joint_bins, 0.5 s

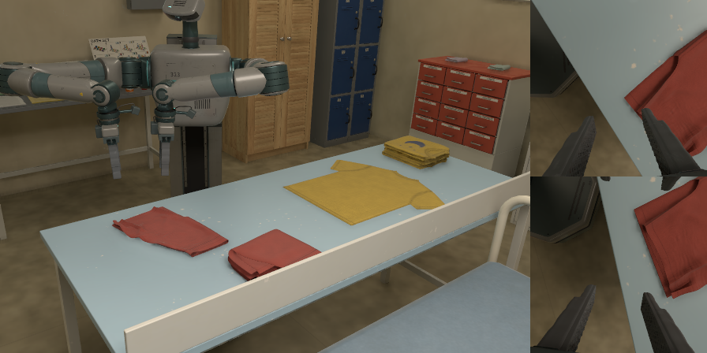R joints 98 51 -96 124 95 -85 -28, 496 -232 143, -1 5 -100, 98 18 0, 60. L joints 100 8 -98 111 -84 76 21, 469 -83 141, 1 -7 -100, 99 17 0, 60. Torso joints 665. Base. Camera 2051 92 779, -92 10 -39, 9 100 3

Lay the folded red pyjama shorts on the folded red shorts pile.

128 128 128 127 128 128 127 119 128 128 128 127 128 128 127 120 128 154 82 156
